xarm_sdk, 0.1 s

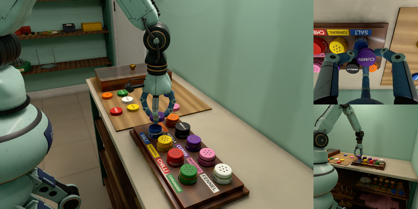R 404 -168 101, 0 0 -100, 50 87 1, 43, tips 0 -28 145, 26 15 146, -25 15 146. Base. Camera 136 -768 494, 36 81 -47, 91 -40 0
arm.set_servo_cartesian([403.8, -167.7, 101.2, 179.6, 0.1, 150.2])
arm.set_gripper_position(255)
arm.move_thumb(0.0, -28.1, 145.5)
arm.move_index(26.5, 15.0, 145.8)
arm.move_middle(-25.4, 14.9, 145.6)
base.move(0.0, 0.0, 0.0)

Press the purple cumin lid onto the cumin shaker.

arm.set_servo_cartesian([428.8, -211.2, 101.2, 179.8, 0.5, 150.1])
arm.set_gripper_position(167)
arm.move_thumb(0.0, -5.5, 135.3)
arm.move_index(-2.9, -1.4, 129.6)
arm.move_middle(3.4, -1.2, 129.4)
